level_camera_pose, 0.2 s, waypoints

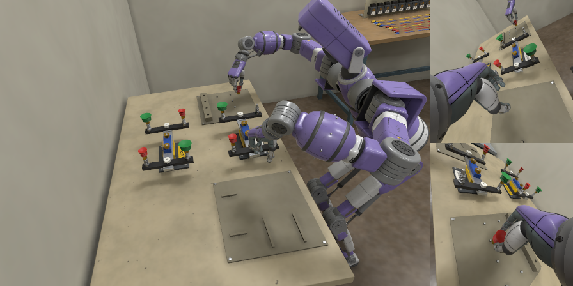R 53 722 1410, 0 100 0, -63 0 -78, 14, tips 15 27 124, 16 66 125, 6 45 63, -10 43 56. L 99 629 755, 0 100 0, 50 0 -87, 42, tips 15 -18 124, 24 -75 126, 6 -75 125, -10 -40 66. Base. Camera 825, -6 60 80, 100 9 0
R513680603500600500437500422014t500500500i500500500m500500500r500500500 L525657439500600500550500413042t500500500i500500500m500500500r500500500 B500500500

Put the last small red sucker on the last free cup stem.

R517677591500600500433500425000t501517495i501484495m500499500 L525657439500600500549500413042i500499500
